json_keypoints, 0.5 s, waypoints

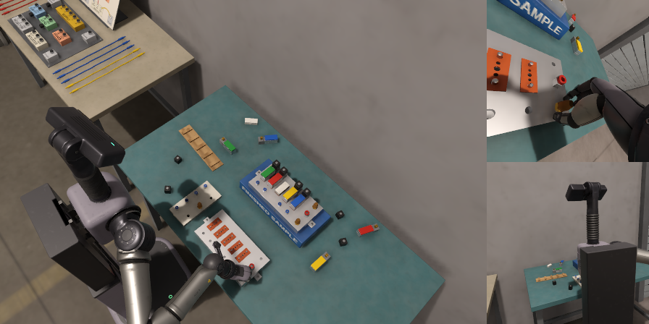R 316 -396 895, 0 0 -100, 78 -62 0, 16, tips 12 20 105, 13 59 106, 5 37 61, -9 34 55. Base. Camera 65 -663 2323, 33 39 -86, 81 -59 4
{"arm": {"points": [316.4, -396.8, 1015.1, 302.4, -385.1, 895.2, 330.5, -407.5, 895.1], "thumb": [12.3, 19.7, 104.6], "index": [12.9, 59.0, 105.7], "middle": [5.0, 37.3, 60.7], "ring": [-8.7, 34.1, 55.0]}, "base": [0.0, 0.0, 0.000]}

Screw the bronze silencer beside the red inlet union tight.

{"arm": {"points": [317.7, -397.2, 1013.1, 307.5, -388.8, 893.1, 328.7, -406.1, 893.2], "thumb": [12.3, 25.6, 104.6], "index": [12.0, 55.2, 105.0], "middle": [5.2, 36.5, 63.7], "ring": [-8.7, 34.1, 55.2]}, "base": [-0.1, 0.0, 0.000]}
